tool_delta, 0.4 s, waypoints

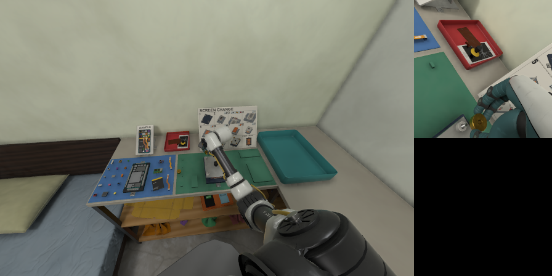R 4 596 563, 0 100 0, -53 0 85, 18, tips 15 30 124, 24 63 125, 7 63 125, -10 43 56, -22 42 51. Base. Head -32 40. Camera 695, 0 65 76, 100 -1 0

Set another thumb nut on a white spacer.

R504501498500501495485t501512497i499493498m500495498r500500500l500500500 B500500500 E501500
